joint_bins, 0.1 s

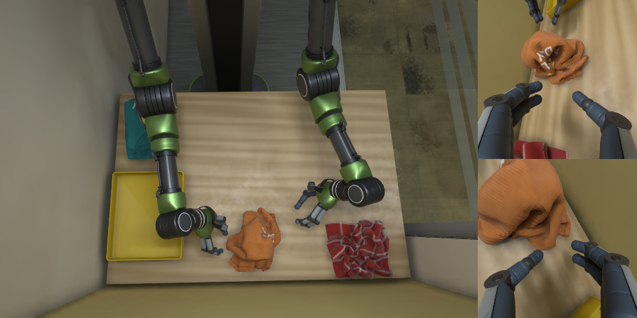R joints -8 32 58 34 -94 17, 702 -25 82, 50 37 -78, 85 -39 36, 43, tips 0 -30 145, 12 29 147, -12 30 146. L joints 17 21 77 26 -114 -34, 621 233 106, 46 -62 -64, -81 0 -59, 46, tips 0 32 145, 12 -31 146, -12 -31 146. Torso joints 654. Base. Camera 662 23 1093, -22 2 -97, 2 100 1

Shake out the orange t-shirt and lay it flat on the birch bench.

126 131 121 130 135 139 85 128 128 128 128 128 128 128 128 128 128 128 128 128 128 128 91 128 128 128 128 128 128 128 128 128 128 128 128 128
